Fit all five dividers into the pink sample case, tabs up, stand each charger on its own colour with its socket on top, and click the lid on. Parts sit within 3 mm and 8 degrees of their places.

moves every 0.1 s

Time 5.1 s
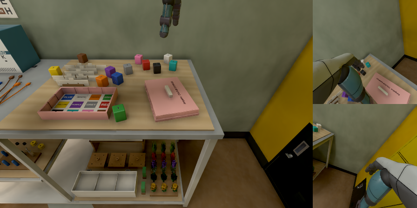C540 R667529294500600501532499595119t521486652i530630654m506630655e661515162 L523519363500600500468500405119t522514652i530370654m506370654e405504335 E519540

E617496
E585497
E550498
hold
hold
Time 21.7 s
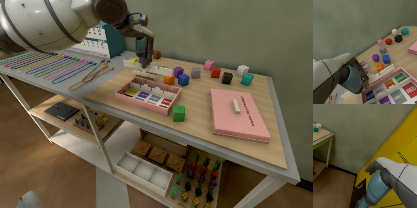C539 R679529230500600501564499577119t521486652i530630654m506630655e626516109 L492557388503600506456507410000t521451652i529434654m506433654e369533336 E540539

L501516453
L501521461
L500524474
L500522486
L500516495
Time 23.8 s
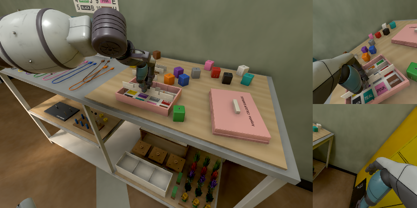C539 R679529230500600501564499577119t521486652i530630654m506630655e626516109 L493574370500600505456504410000t521451652i529433654m506433654e366535333 E540539

L499502500
hold
hold
hold
L500504500
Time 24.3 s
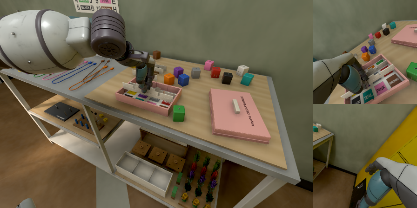C539 R679529230500600501564499577119t521486652i530630654m506630655e626516109 L493574370501600504456504410000t521451652i529433654m506433654e365535333 E540539

L500508500
L500510500
L500510500
L500509500
L500508500t502488496i500509497m500505498
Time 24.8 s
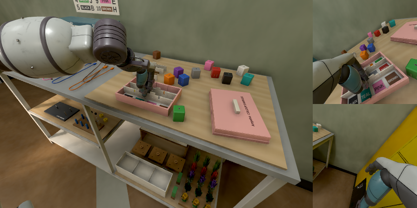C539 R679529230500600501564499577119t521486652i530630654m506630655e626516109 L493579370501600504456504410000t521451652i529433654m506433654e365535332 E540539

L500506500t501496499i500503499m500502499
L500504500t500501500i500499500m500499500
L500502500
Li500499500m500499500
Lt500501500i500499500m500499500
Lt500503500i500497500m500497500
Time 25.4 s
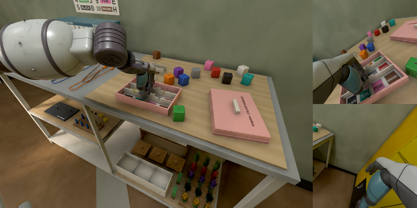C539 R679529230500600501564499577119t521486652i530630654m506630655e626516109 L493580370501600504456504410003t521454653i529431655m506431654e365535332 E540539

Lt500507500i500493500m500493500
Lm500494500
Lt500503500
L500499500
L500494500
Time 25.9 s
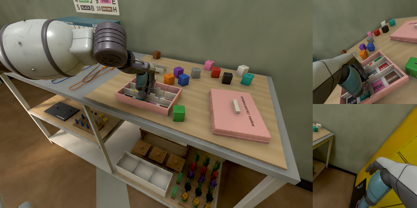C539 R679529230500600501564499577119t521486652i530630654m506630655e626516109 L493580370501600504456504410015t521460653i529424655m506424654e365535332 E540539

L500488501
L500481502
L501477506
L502477519
L504479533
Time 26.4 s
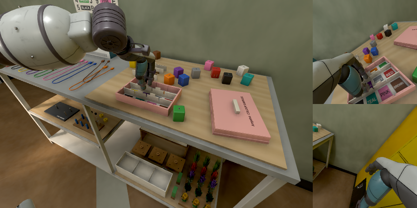C539 R679529230500600501564499577119t521486652i530630654m506630655e626516109 L493570376501600504456504410015t521460653i529424655m506424654e366535334 E540539

L506484544
L507489550
L507493553
L506494554501500499500
L506496554e517499514
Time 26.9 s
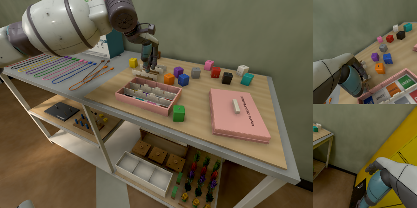C539 R679529230500600501564499577119t521486652i530630654m506630655e626516109 L497565401502600503456504410015t521460653i529424655m506424654e375536341 E540539

L506497554
L507499554502500499500
L507501554
L507503554
L506505553
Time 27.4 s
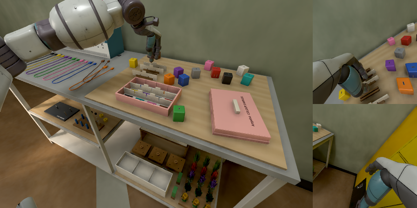C539 R679529230500600501564499577119t521486652i530630654m506630655e626516109 L500565429502600504456504411015t521460653i529424655m506424654e386537349 E540539

L506508549e522501513
L505509544
L504511532
L502513520
L501512509
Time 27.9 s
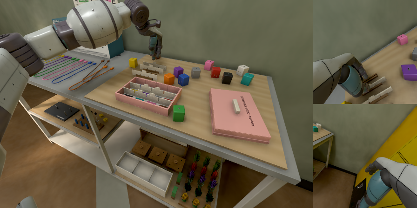C539 R679529230500600501564499577119t521486652i530630654m506630655e625515109 L502570446502600504456505410015t521459653i529424655m506424654e396538355 E540539

L500509503502500499500
L500505500
L500502500
hold
hold
L500504500
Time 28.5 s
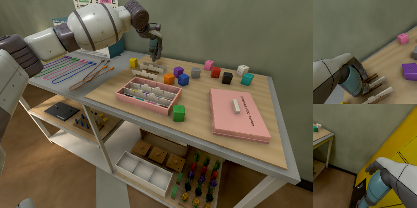C539 R679529230500600501564499577119t521486652i530630654m506630655e626516109 L502572447503600506456506411015t521459653i529424655m506424654e395539355 E540539

L499508501
L499514501
L499517500i500502500m500502500
L500516500t500496500i500505500m500505500
L500512500i500505500
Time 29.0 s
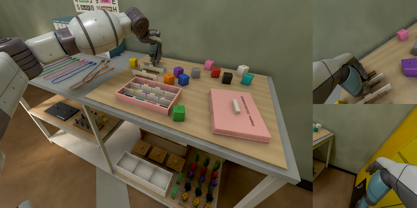C539 R679529230500600501564499577119t521486652i530630654m506630655e626516109 L502579447503600506456506411012t521459653i529426655m506426655e395541354 E540539

L500508500i500506500m500505500
Lt500497501i500506500m500505500
L500501500t500497501i500506500m500505500
Lt500496500m500505500
Li500503499m500501500
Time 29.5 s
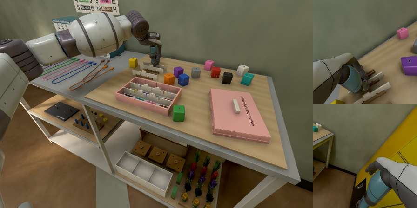C539 R679529230500600501564499577119t521486652i530630654m506630655e626516109 L502581447503600506456506411000t521455654i529434655m506434655e394541354 E540539

Lt501489496i500507497m500502498
L501500500t502482493i500511495m500504497
L501494500t502481493i500512495m500505497
L500487500i499513495m500506497
L500478498
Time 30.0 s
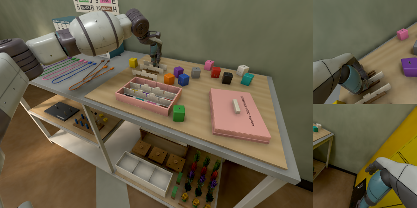C539 R679529230500600501564499577119t521486652i530630654m506630655e626516109 L502578447503600506456507411000t521452653i530435655m505434654e395541354 E540539

L500474495500501500500
L501475487500507501500
L501479478500515501500e490491495
L502483472500519500500
L502487469500520500500
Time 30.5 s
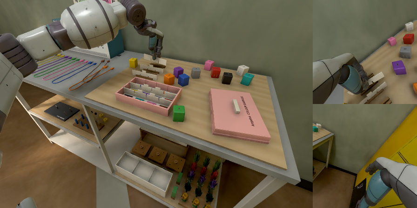C539 R679529230500600501564499577119t521486652i530630654m506630655e626516109 L503567439504600506441507419000t521453653i529435655m505434654e391538352 E540539

L503491468499520500500
L504493467499520500500
L503495467499519500500
L503495466499519500500
L503496466498520500500
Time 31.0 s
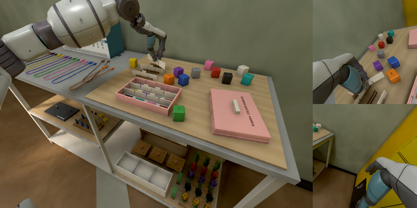C539 R679529230500600501564499577119t521486652i530630654m506630655e626516109 L504563422505600505418507444000t521453653i529435655m505434654e385537348 E540539

L503497466498520500500
L503499466499520500500
L503499467499520500500
L503499466499520500500
L503499467498520500500
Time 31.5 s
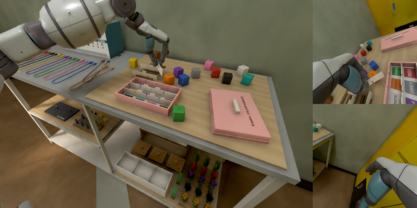C539 R679529230500600501564499577119t521486652i530630654m506630655e626516109 L506562404506600503403506476000t521453653i529435655m505434654e381537346 E540539

L503500466498520500500
L504502466499520500500e500498500
L504502466499519500500e500498500
L504502466499519501500e501499501
L503504466499520501500
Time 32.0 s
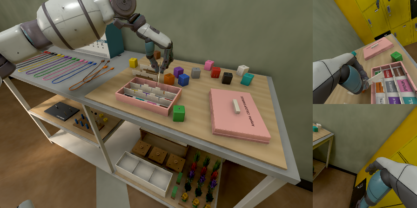C539 R679529230500600501564499577119t521486652i530630654m506630655e626516109 L507562387506600501401506509000t521453653i529435655m505434654e380537346 E540539

L504505467499520500500
L504506467498520500500
L504508468499519501500
L503511473499514501500
L502514481499509500500
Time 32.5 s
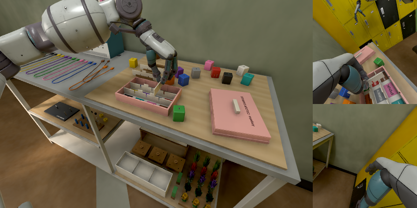C539 R679529230500600501564499577119t521486652i530630654m506630655e626516109 L509566371505600499409505540000t521453653i529435655m505434654e382538347 E540539

L501513490
L500510496
L500506499
L500503500
hold
